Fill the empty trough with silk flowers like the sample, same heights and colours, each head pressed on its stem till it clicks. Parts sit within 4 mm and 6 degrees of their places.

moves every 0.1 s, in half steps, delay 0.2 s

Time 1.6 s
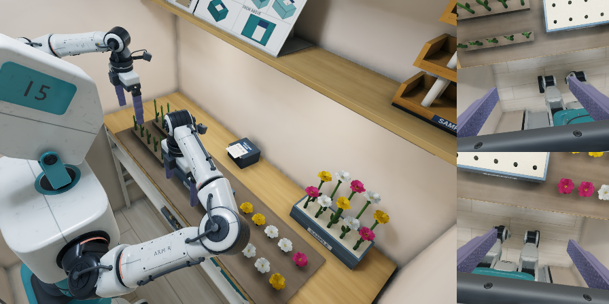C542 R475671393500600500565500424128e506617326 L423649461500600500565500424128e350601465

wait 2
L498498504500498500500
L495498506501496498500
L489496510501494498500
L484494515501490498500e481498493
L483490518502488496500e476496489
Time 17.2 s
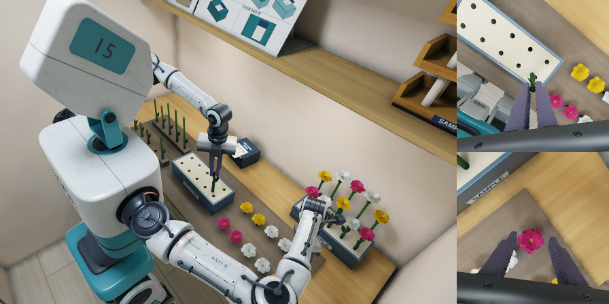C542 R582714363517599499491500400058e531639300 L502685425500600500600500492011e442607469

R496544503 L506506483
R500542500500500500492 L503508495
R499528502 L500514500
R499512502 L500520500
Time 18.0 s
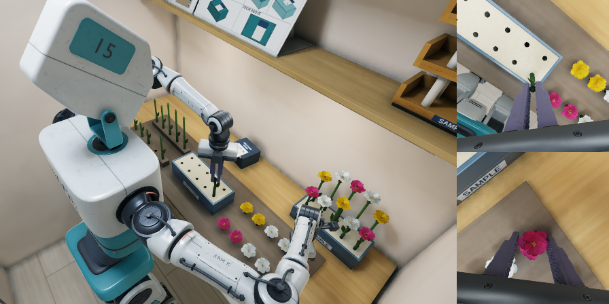C542 R581725364517599499491500400050e532641302 L503690422500600500600500492011e445609467

L500514500
hold
R500500500500500500492
hold
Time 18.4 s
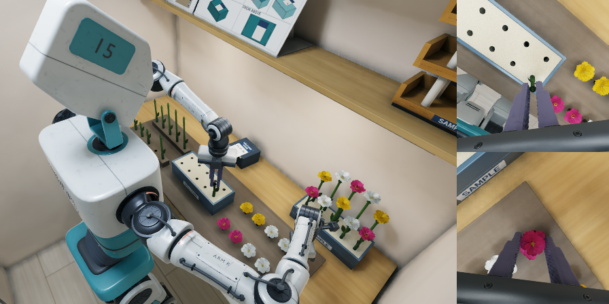C542 R581725363517599498491500400041e532641302 L503696422500600500600500492023e446612468

hold
R500496500 L500494500
R500480500500500500492 L500476500
R500458500 L499460502
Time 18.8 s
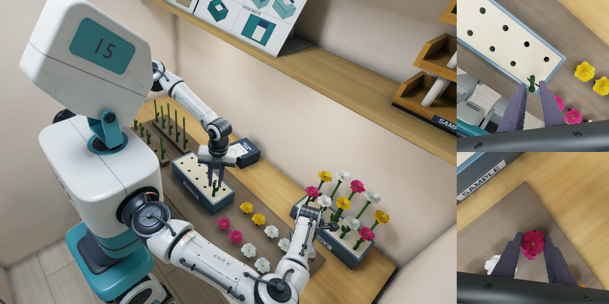C542 R581725363517599498491500400038e532641302 L503696422500600500600500492024e446612468

R499430502500500500492 L487456514
R496416505 L471462529
R477430516500500500500e498482499 L451478548e449474547
R456454532 L434492566e434476562
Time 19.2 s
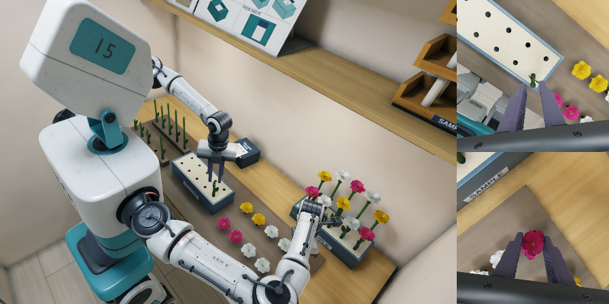C542 R581716364517598499491500400036e531640301 L502689423500600500600500492024e443609469

R437468550 L426496578
R423474561 L423498579
R417476565 L423498579
R415476564 L423498579
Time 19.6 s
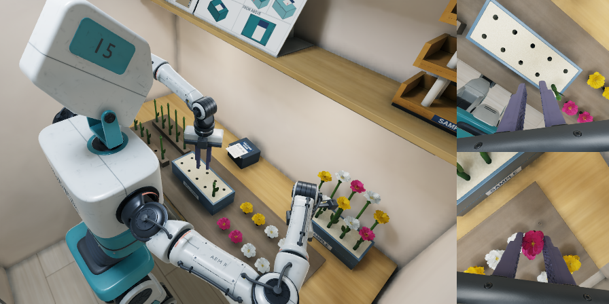C542 R572703370518598499491500400035e532637302 L488686436501600500600500492024e430604482

R417474565 L422498578e406504549
R417476565 L422498576e401506542
R417476565 L424496577e399514537
R417474565 L423496579e397522531
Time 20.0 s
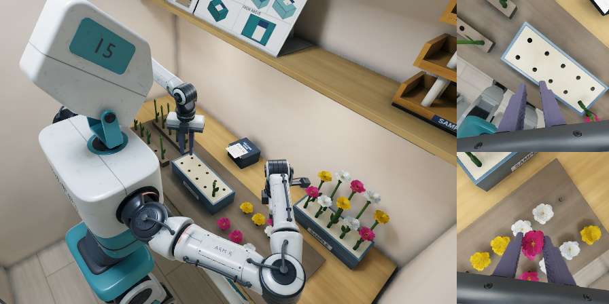C542 R554698385518598498491500400035e536632311 L471685454500600500600500492024e409605495

R417474565e513460577 L423498579e397526522
R415474564e508460583 L424500577e398532516
R415476564e503462588 L424500577e399536508
R417476565e497464591 L424506577e402540503
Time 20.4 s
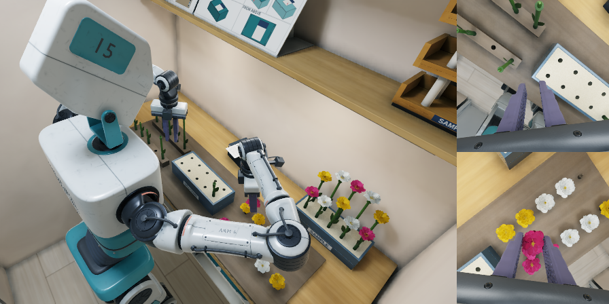C542 R535692399518598498491500400035e540625327 L454685471500600500600499492024e386610502

R419476564e490466592 L426518578e409548497
R423476561e483470589 L428530574e416552492
R438480548e483476569 L431542572e424554487
R458486533 L436546565502500501500
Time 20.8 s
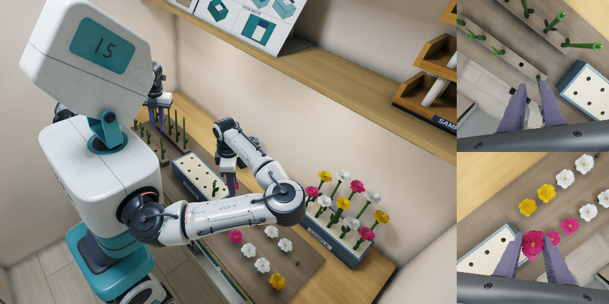C542 R517687413518598498491500400035e539616348 L437686489501600500600499492024e363620503

R479494517 L453540549
L467530533
L483514517
L496504505
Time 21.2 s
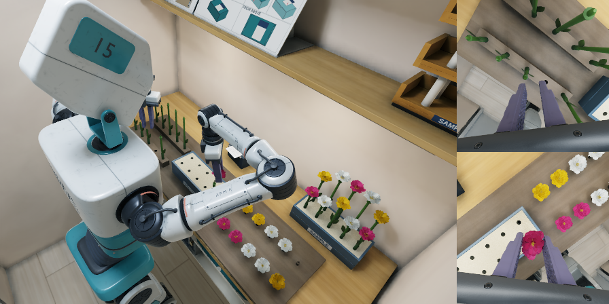C542 R507684421518598498491500400035e536612360 L425695501501600499600499492024e348631500

hold
hold
R488512501 L502510501
R476522504 L502522501
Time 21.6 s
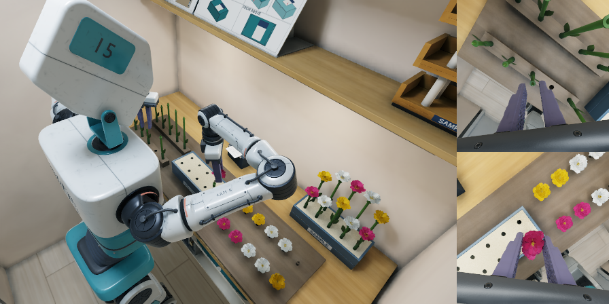C542 R507684421517598499491500400035e536612360 L422698504500600500600500492024e347633499

R480522504500500500492 L502530501
R493520501500500500492 L502530501500500500492
R499518497500500500492 L500518500
R501516498 L500508500
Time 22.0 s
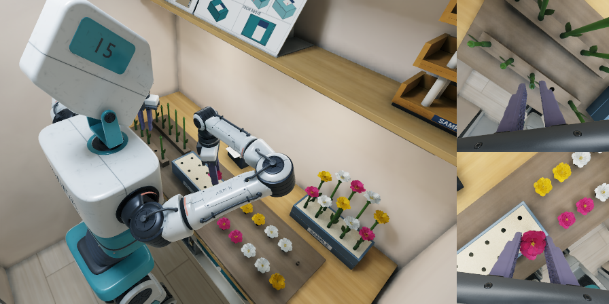C542 R503687422517598498491500400041e536613363 L422702505500600500600500492024e347633499

R501518498500500500492 L500502500500500500494
R501520498 L500500500
R502516501 L500500500500500500496
R501516498
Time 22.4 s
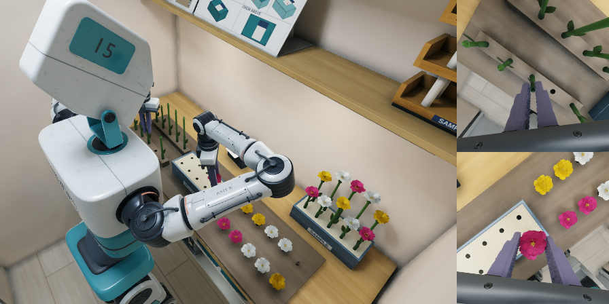C542 R503691421518598498491500400045e536615363 L422704505500600500600500492011e347634500

R501518498 L500500500500500500496
R502516496 L502500501
R502508496
R502498496
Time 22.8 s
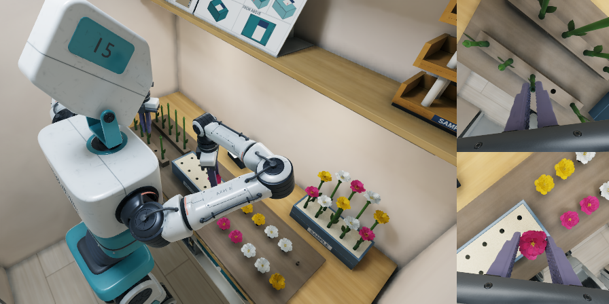C542 R503692422518598499491501400045e537616363 L422704505500600500600500492011e347634500

R502484496
R501472498
R499480497
hold
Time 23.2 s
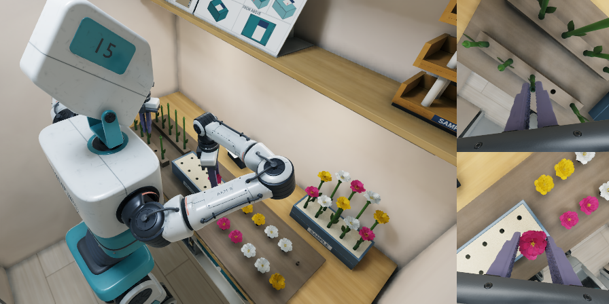C542 R503691422517599499491501400045e537615363 L422704505500600500600500492011e347634500

R501498498
hold
hold
hold
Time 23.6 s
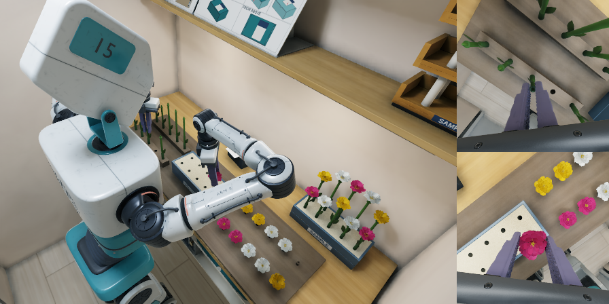C542 R503688422517598499491501400045e536614362 L422704505500600500600500492011e347634500

R499512497 L501482498
R499524497 L501458498
R499522497 L500432500
R501514498497500501513 L503416499e507472499
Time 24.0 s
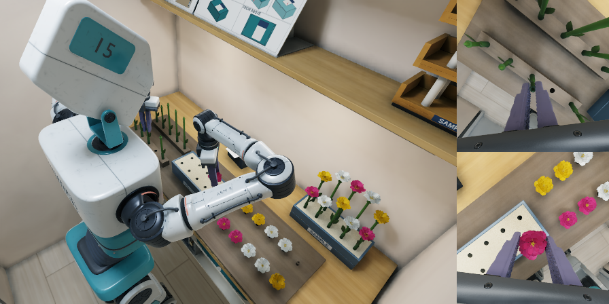C542 R503690422518598499491501400045e536615362 L422702504500600500600500492011e347634500

Re497494501 L518422489
L539438478
L564466468
R500496500 L581488458
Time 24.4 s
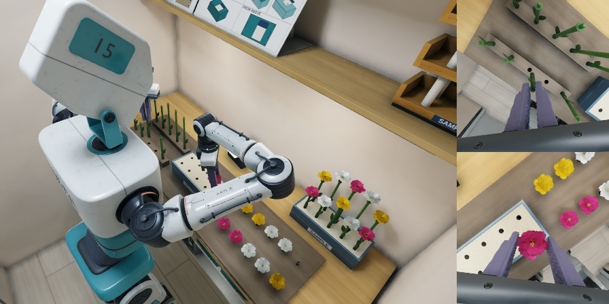C542 R503692422517598499491500400051e536615363 L424687504500600500600500491011e349628500

R500478500 L589498451
R500456500 L588500448e589458508
R501438498 L586500443e588462501
R506434492 L581502436e586468496
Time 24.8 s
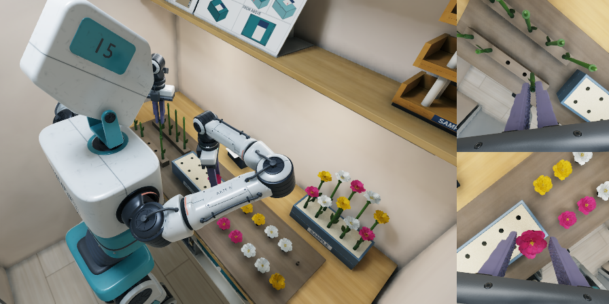C542 R503689421517598498491500400058e536614363 L443682493499600500600501491011e366618503

R519460474 L574502431e584472491
R534492450 L569500424499500497500e582474485
R550518431 L566498420e582478481
R558532419 L564500420e583480475
